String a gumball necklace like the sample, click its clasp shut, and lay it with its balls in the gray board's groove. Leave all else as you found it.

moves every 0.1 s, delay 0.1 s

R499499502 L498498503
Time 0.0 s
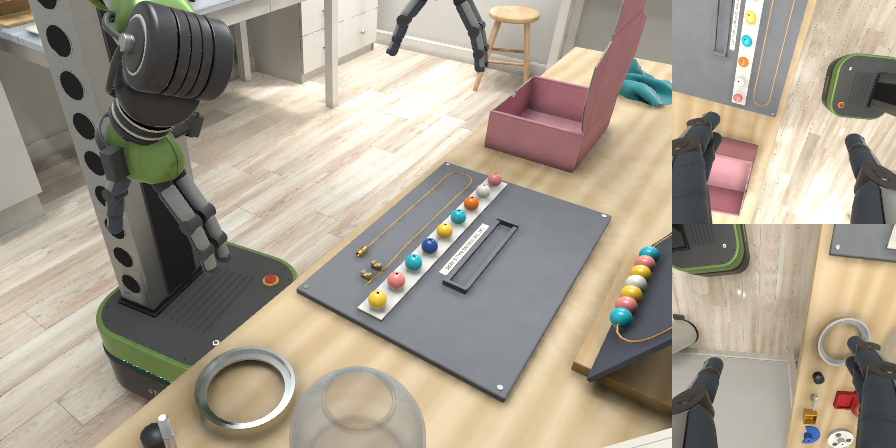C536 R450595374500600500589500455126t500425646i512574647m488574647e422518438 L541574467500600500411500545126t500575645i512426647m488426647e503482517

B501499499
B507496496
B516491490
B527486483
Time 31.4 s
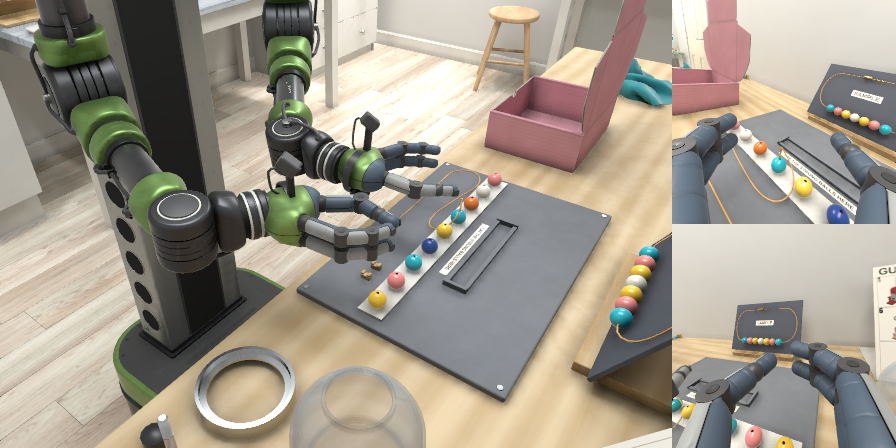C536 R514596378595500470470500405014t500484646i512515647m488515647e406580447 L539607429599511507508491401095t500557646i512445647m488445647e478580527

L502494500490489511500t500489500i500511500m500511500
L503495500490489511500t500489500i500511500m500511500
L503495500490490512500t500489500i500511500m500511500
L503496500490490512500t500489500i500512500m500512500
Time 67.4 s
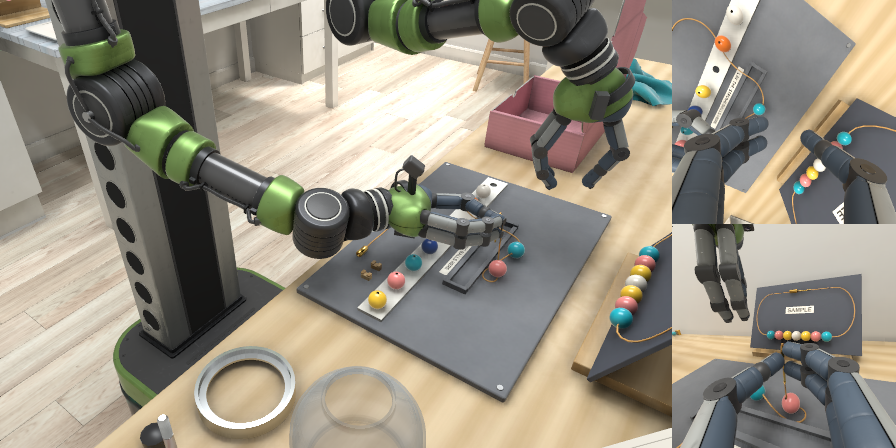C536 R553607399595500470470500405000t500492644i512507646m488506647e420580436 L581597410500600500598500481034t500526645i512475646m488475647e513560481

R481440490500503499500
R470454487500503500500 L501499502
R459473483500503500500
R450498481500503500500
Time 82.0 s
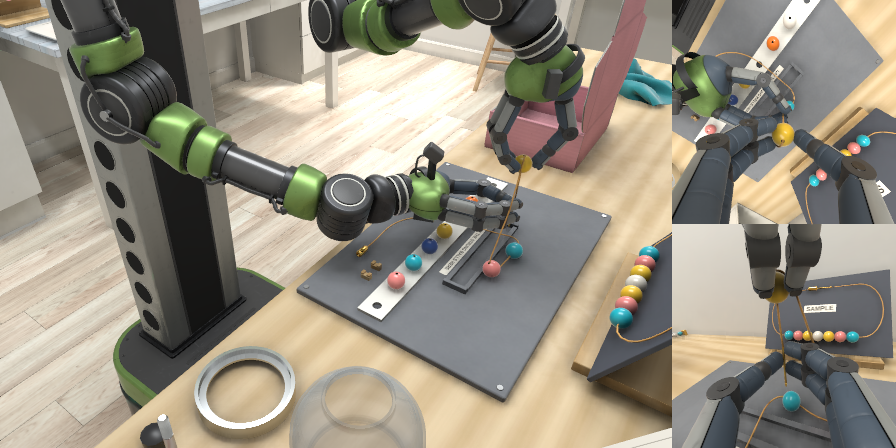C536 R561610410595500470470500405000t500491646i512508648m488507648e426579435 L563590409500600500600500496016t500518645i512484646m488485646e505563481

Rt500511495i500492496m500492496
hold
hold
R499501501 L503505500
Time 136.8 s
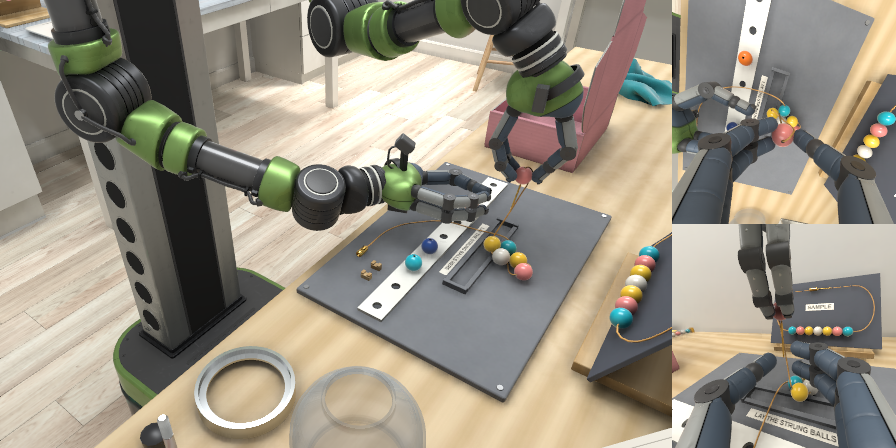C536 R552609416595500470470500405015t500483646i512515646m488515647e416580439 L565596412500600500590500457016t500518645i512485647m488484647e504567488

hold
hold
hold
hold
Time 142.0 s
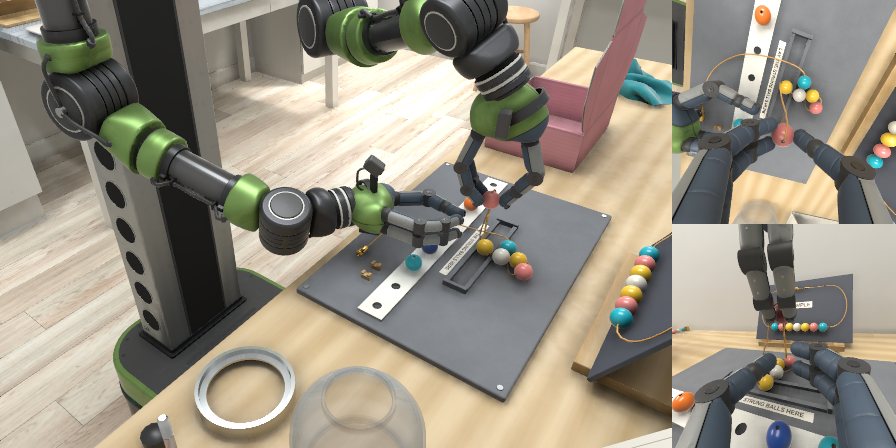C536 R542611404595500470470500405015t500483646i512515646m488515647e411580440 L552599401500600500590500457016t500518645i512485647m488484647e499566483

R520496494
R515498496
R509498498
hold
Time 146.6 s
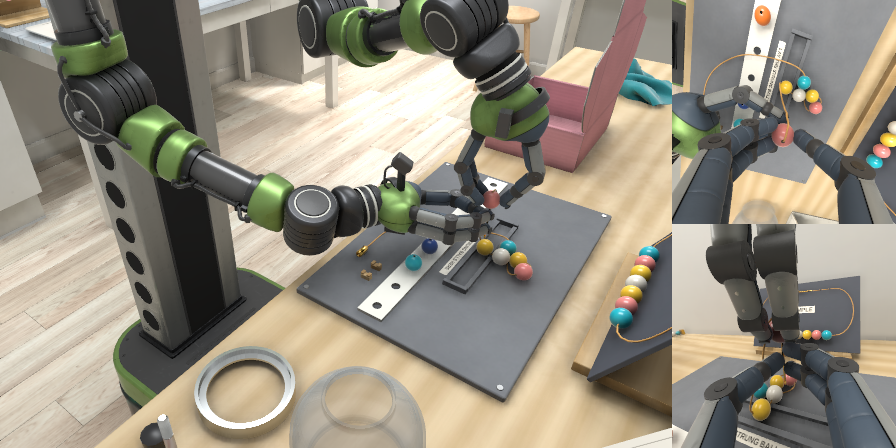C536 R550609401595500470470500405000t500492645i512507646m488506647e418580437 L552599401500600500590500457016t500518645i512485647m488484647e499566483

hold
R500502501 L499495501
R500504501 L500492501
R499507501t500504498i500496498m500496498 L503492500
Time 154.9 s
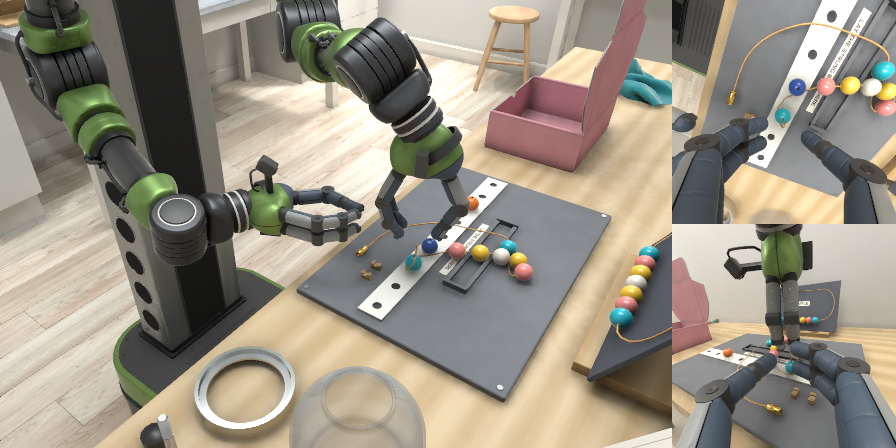C536 R505610406599500484484500401014t500484646i512515646m488515646e395577458 L528611400500600500595500470034t500526645i512475646m488475646e489570487

L500511502500495500500
L500523502500490500500
L499531502500488500500
L499531501500489500500
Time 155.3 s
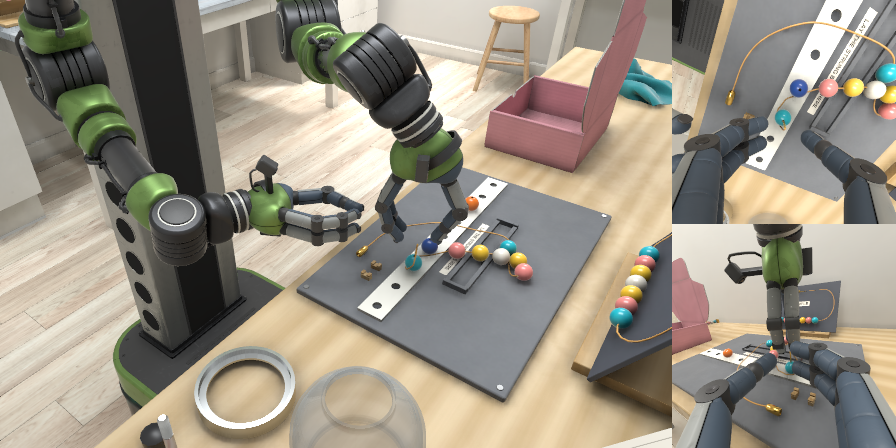C536 R505610406599500484484500401014t500484646i512515646m488515646e395577458 L528614400500600500597500474034t500526645i512475646m488475646e489570487

L499525501
L500520501
L500512501
hold
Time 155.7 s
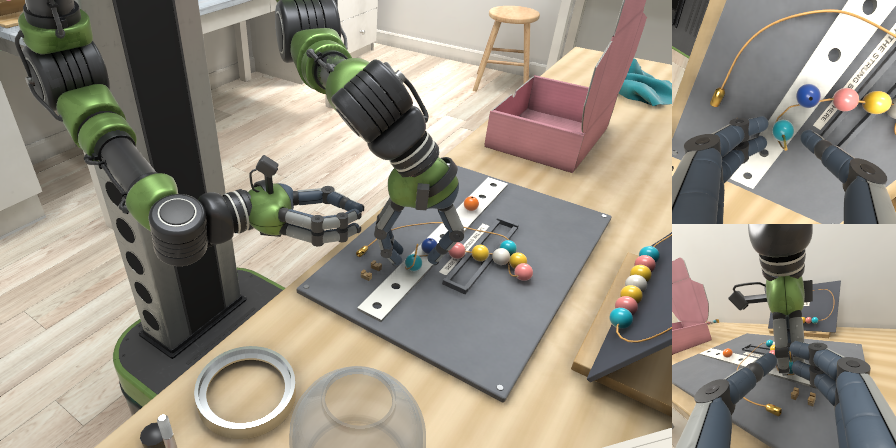C536 R505610405599500484484500401014t500484646i512515646m488515646e395577458 L528623400500600500599500484034t500526645i512475646m488475646e489570486

hold
hold
Lt500496500i500504500m500504500
hold
Lt500495500i500504500m500505500
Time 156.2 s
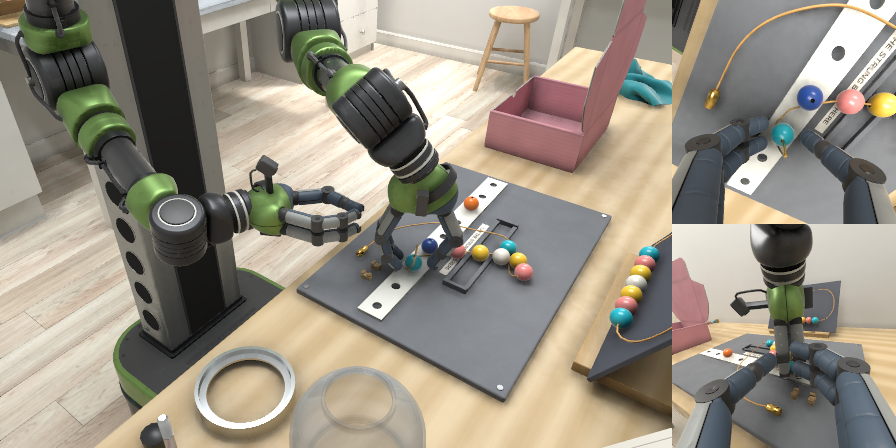C536 R505610406599500484484500401014t500484646i512515646m488515646e395577458 L528625400500600500599500484031t500525645i512477646m488476646e489570486

Lt500496500i500504500m500505500
Lt500496500i500504500m500505500
Lt500496500i500504500m500505500
Lt500496500i500504500m500505500
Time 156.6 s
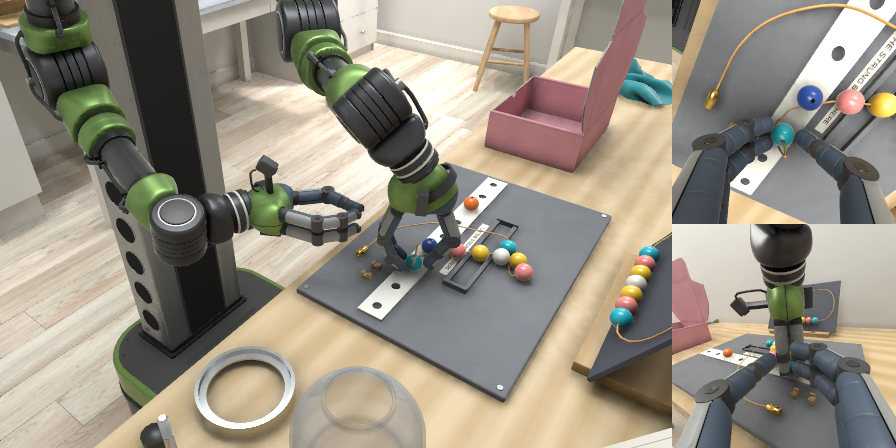C536 R505610406599500484484500401014t500484646i512515646m488515646e395577458 L528625400500600500599500484021t500520645i512481646m488482646e489570486

Lt500496500i500504500m500505500
Lt500501500i500505500m500499500
Lt500497499i500501499m500502499
Lt500495498i500502499m500504498
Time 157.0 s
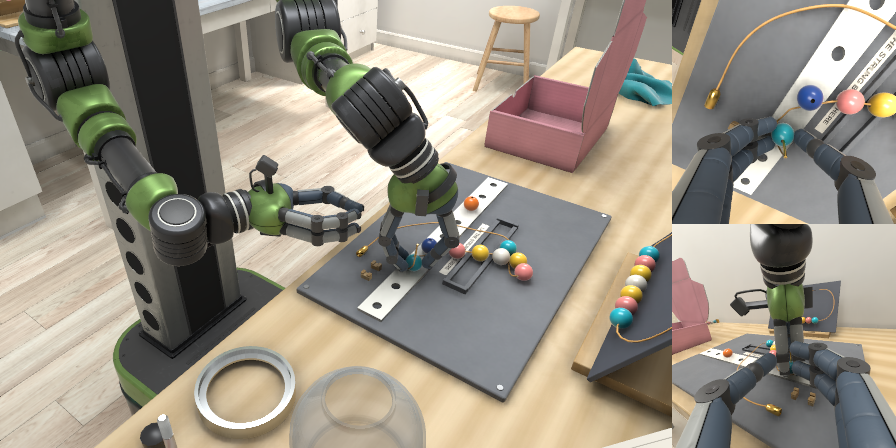C536 R505610406599500484484500401014t500484646i512515646m488515646e395577458 L528625400500600500599500484018t500519646i512484647m488483647e489570486

Lt500496499i500500499m500503499
Li500502499m500503499
hold
hold
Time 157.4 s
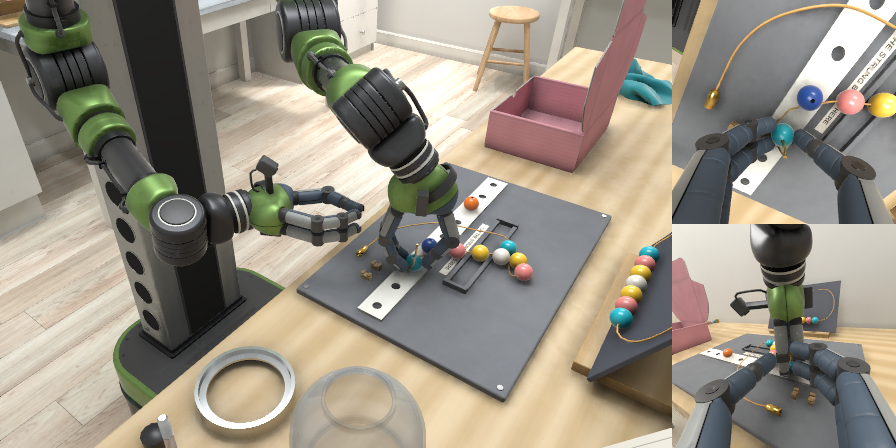C536 R505610406599500484484500401014t500484646i512515646m488515646e395577458 L528625400500600500599500484017t500518645i512484646m488484647e489570486

hold
hold
L499492501
L499483501
L499473501t500496499
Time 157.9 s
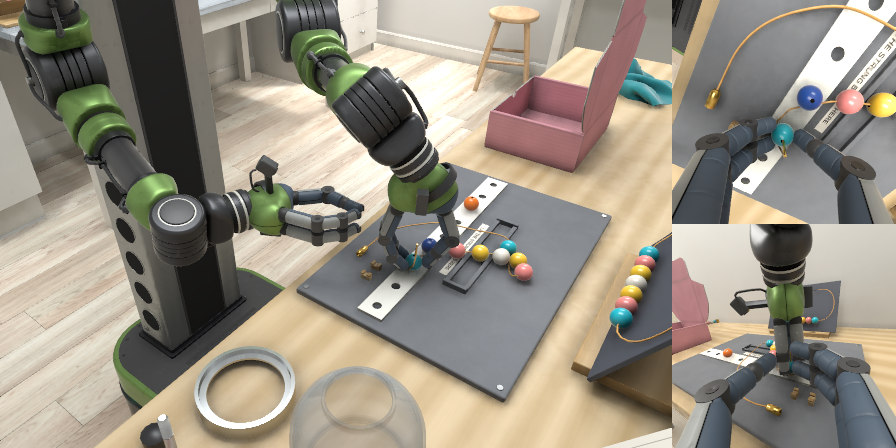C536 R505610406599500484484500401014t500484646i512515646m488515646e395577458 L528624400500600500599500484017t500518645i512484646m488484647e489570486

L500467501
L501463501m500504499
L503462499500501500500
L510466495500502500500
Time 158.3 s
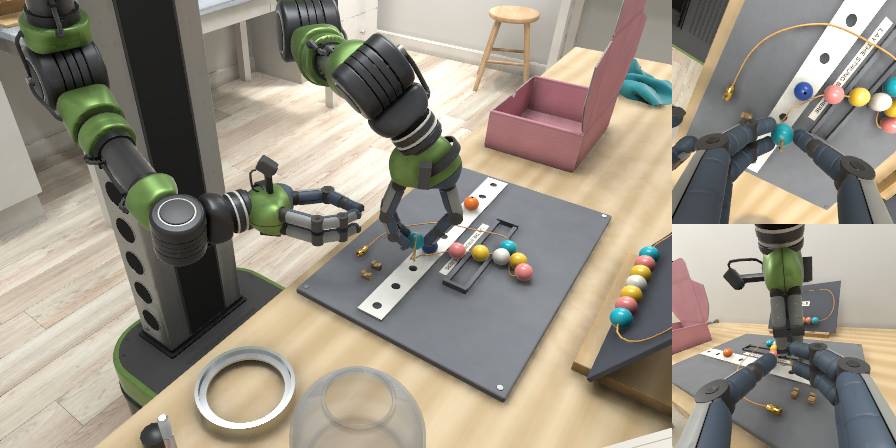C536 R505610406599500484484500401014t500484646i512515646m488515646e395577458 L528614400500600500599500483017t500517645i512484646m488484647e489570486

R502500500 L517472491500503500500
R514502495500502500500 L522481488500503500500
R528505490500504500500 L523488487500503500500
R543508485500507500500 L520494489
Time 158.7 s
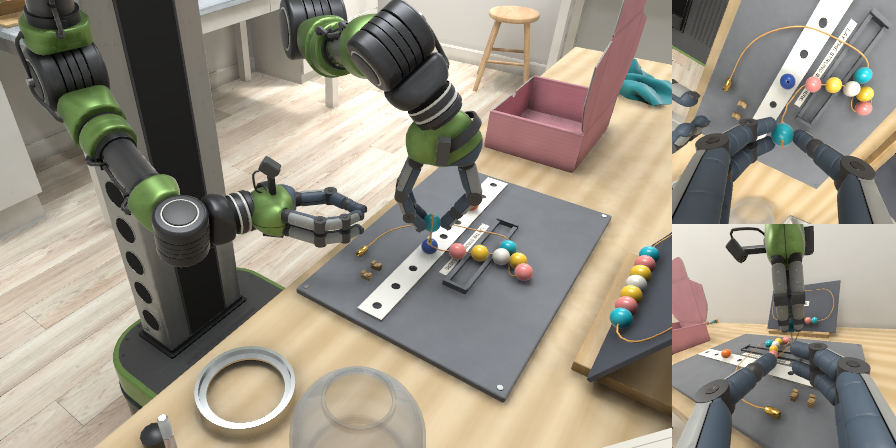C536 R507610405599500483483500401014t500484646i512515646m488515646e396578457 L534605397500600500598500480016t500517645i512484646m488484647e491567482

R550510483500510500500 L515497491
R545509485500510500500 L509498495500501499500
R535507489500508500500
R520504494500505500500 L501498501
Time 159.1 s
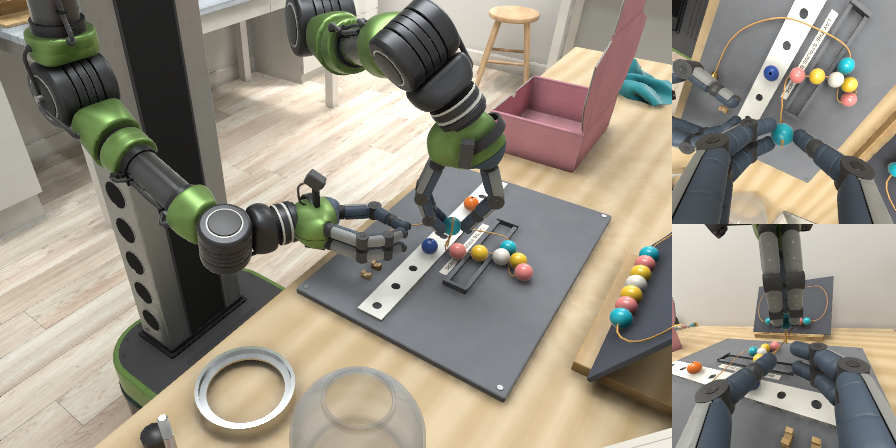C536 R522613399596500473473500404014t500484646i512515646m488515646e401580448 L539604393500600500598500479016t500517645i512484646m488484647e494564478

hold
hold
R500499501
hold
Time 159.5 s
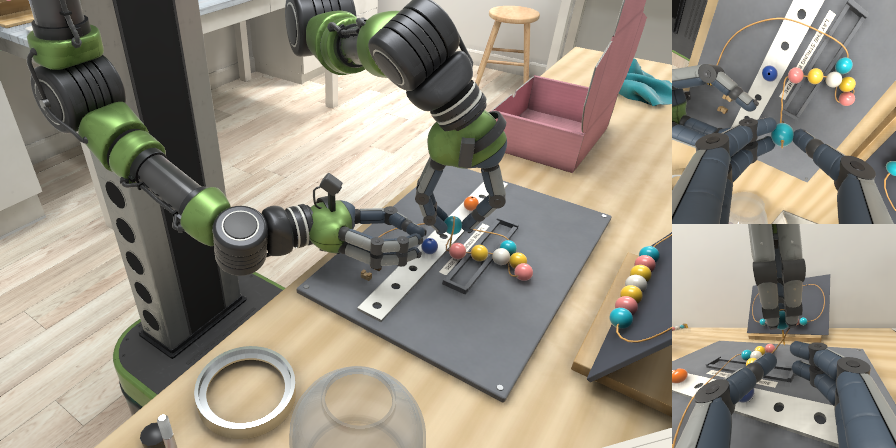C536 R526614397595500470470500405014t500484646i512515646m488515646e404580445 L539604394501600500598500479016t500517645i512484646m488484647e494564478

hold
hold
hold
R497499508 L505500507
R495499515500499500500 L510502512500499500500
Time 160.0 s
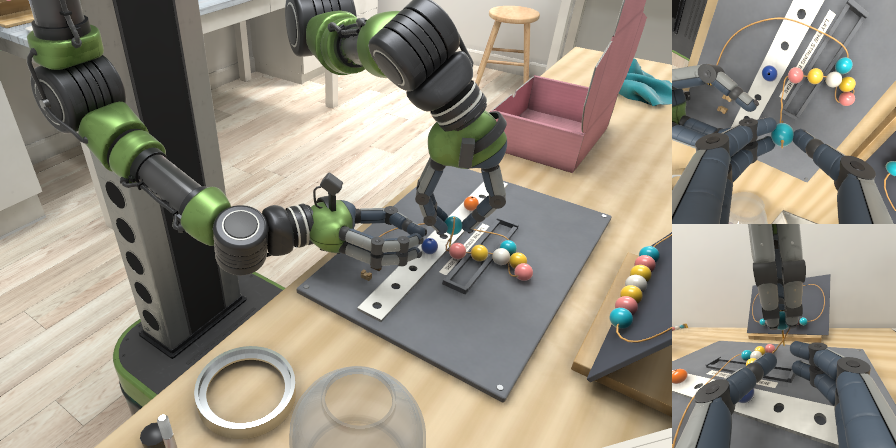C536 R526614397595500470470500405014t500484646i512515646m488515646e404580445 L539604394500600500598500479016t500517645i512484646m488484647e494564478

R495499522500498500500 L515503518
R496499525499497500500 L516503521499498500500
R500499526499497500500 L515502523
R502500526500497500500 L513502524500498500500
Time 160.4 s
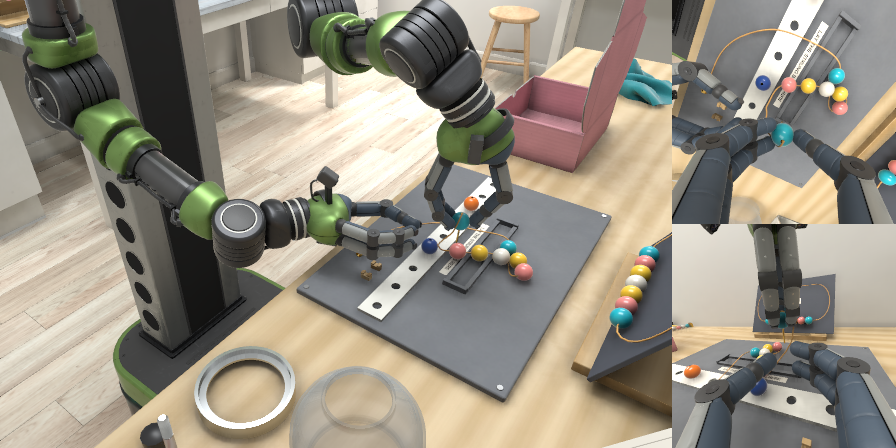C536 R525614403596500472472500404014t500484646i512515646m488515646e401580447 L543605398500600500598500480016t500517645i512484646m488484647e495566481

R507500525500497500500 L509501524500498500500
R509500524 L505500525
R510500521500498500500 L498498525500498500500
R510500518500498500500 L492497523
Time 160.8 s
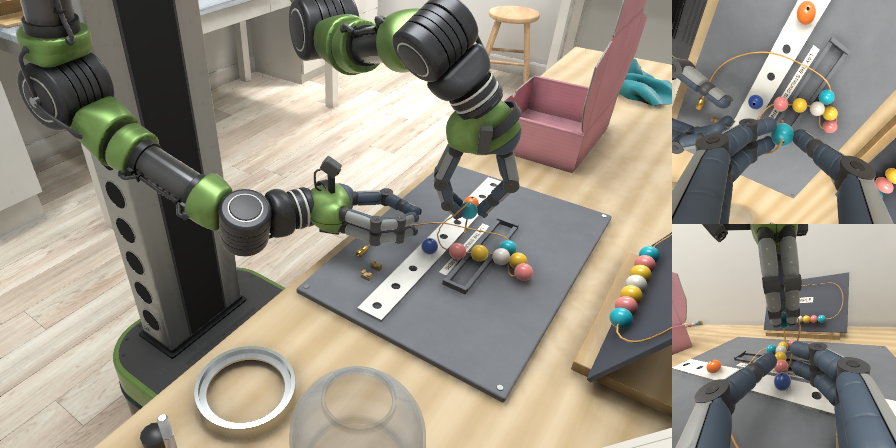C536 R527614411597500475475500403014t500484646i512515646m488515646e399579447 L546605405500600500598500482016t500517645i512484646m488484647e495569486

R507499512 L488496518
L487497513500499500500
L490498508
hold
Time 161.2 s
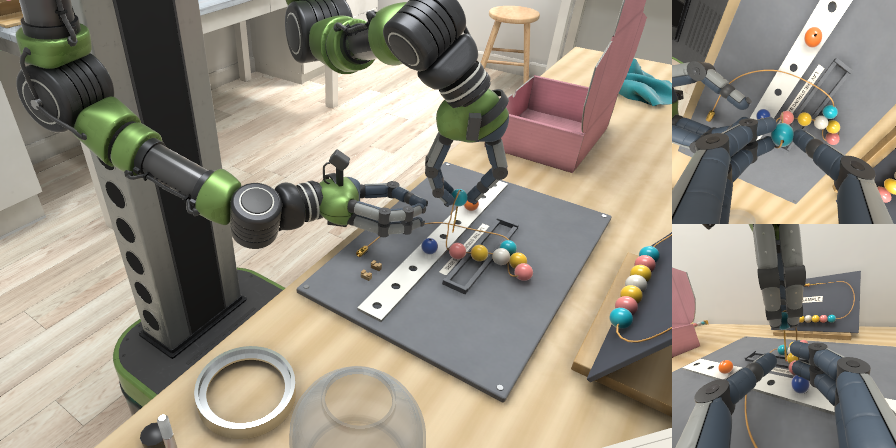C536 R529614415597500476476500403014t500484646i512515646m488515646e399580445 L544605412500600500599500483016t500517645i512484646m488484647e493572491

hold
hold
hold
hold
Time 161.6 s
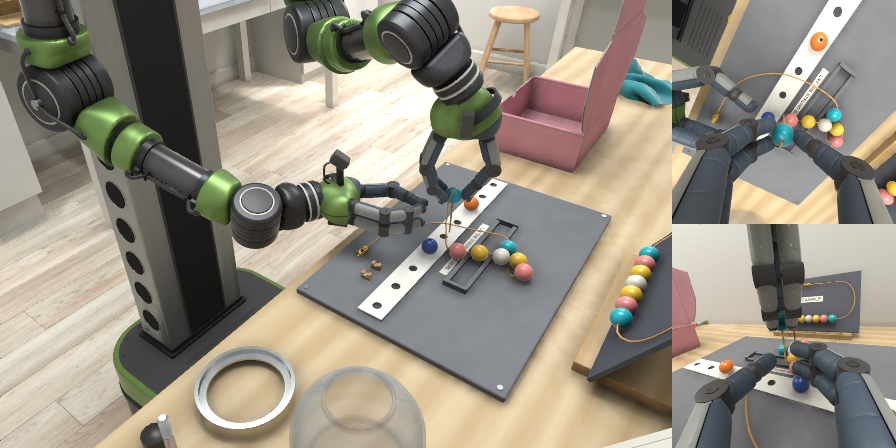C536 R529614415597500476476500403014t500484646i512515646m488515646e399580445 L542604413500600500599500484016t500517645i512484646m488484647e492572492

hold
R510501500
R520501499
R527501497500499500500
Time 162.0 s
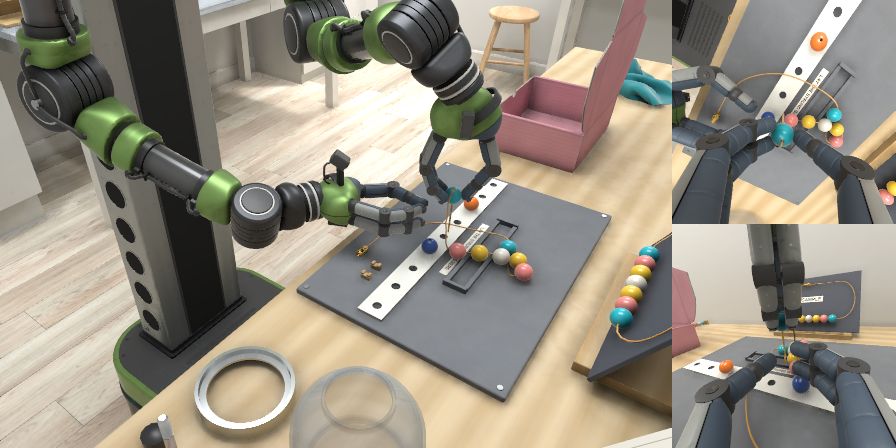C536 R530615415597500476476500403014t500484646i512515646m488515646e400580445 L542604413500600500599500484016t500517645i512484646m488484647e492572492

R526501496
R520500495
R513500495
R507499497
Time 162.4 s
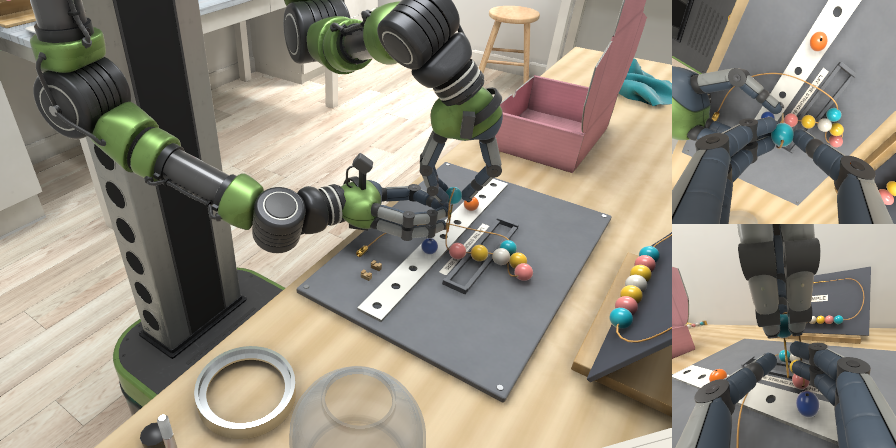C536 R538615414597500477477500403014t500484646i512515646m488515646e407580442 L542604412500600500599500484016t500517645i512484646m488484647e493572492

hold
L499499501
hold
hold
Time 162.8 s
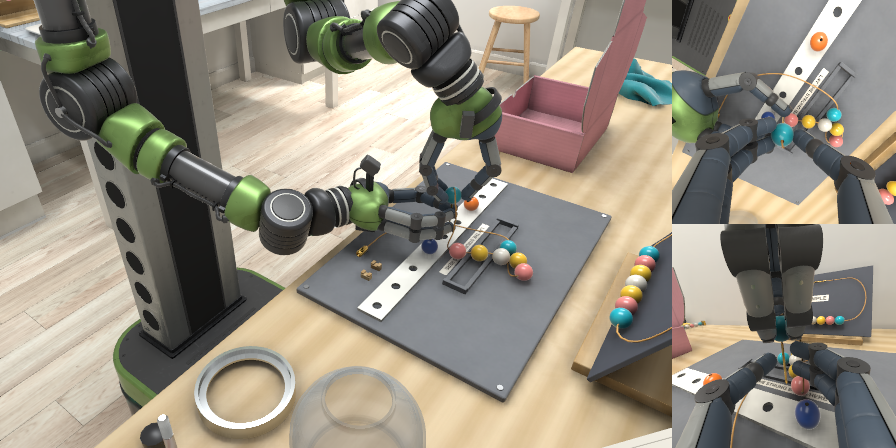C536 R540615413597500477477500403014t500484646i512515646m488515646e409580441 L542604413500600500599500484016t500517645i512484646m488484647e492572492

Rt500505500i500496500m500495500
hold
Rt500505500i500496500
Rt500505500i500496500m500495500
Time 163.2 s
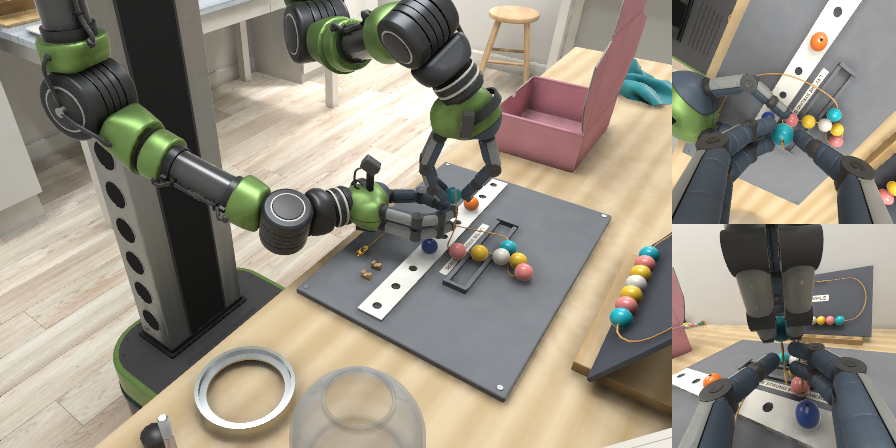C536 R540615413597500477477500403007t500488646i512512646m488512647e409580441 L542604413500600500599500484016t500517645i512484646m488484647e492572492

Rt500505500i500496500m500495500
Rt500505500i500496500m500495500
Rt500501500i500495500m500495500
Rt500504498i500498499m500497499
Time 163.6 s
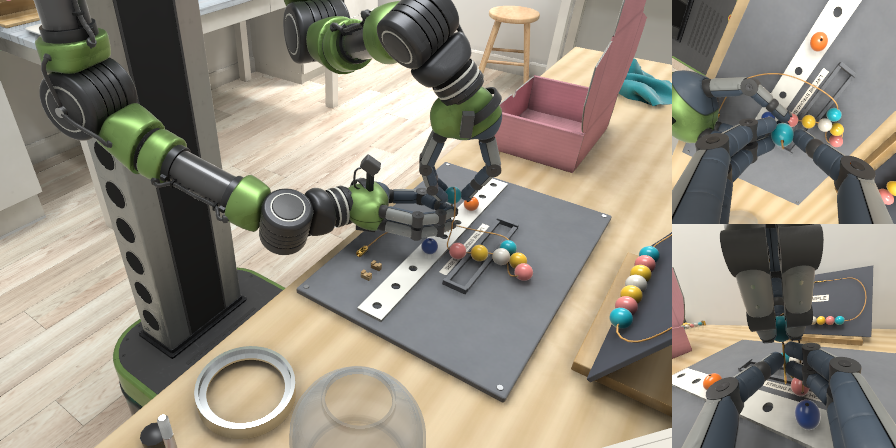C536 R540615413597500477477500403000t500491646i512509647m488508647e409580441 L542604413500600500599500484016t500517645i512484646m488484647e492572492

Rt500508497i500495498m500494498
Rt500511495i500494497m500493496
Rt500510496m500493497
hold
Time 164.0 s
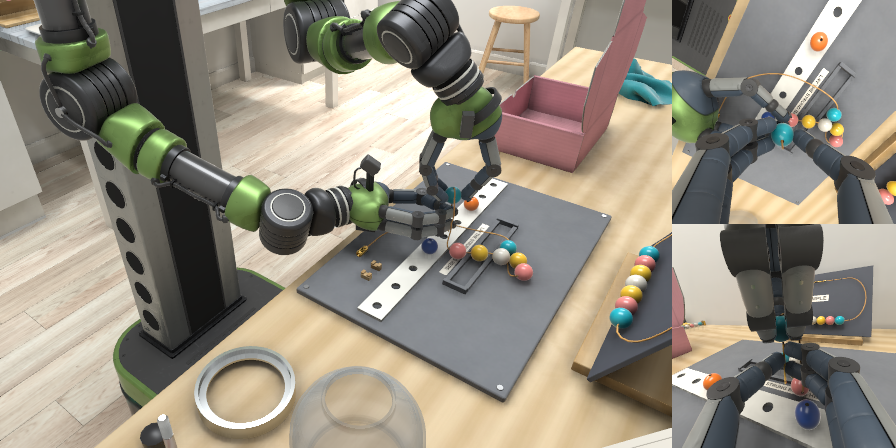C536 R540615413597500477477500403000t500493646i512508647m488507647e409580441 L542604413500600500599500484016t500517645i512484646m488484647e492572492

R500499500 L500499500
R500499496 L500495496
R500499492 L500491492
R501499487 L501487487
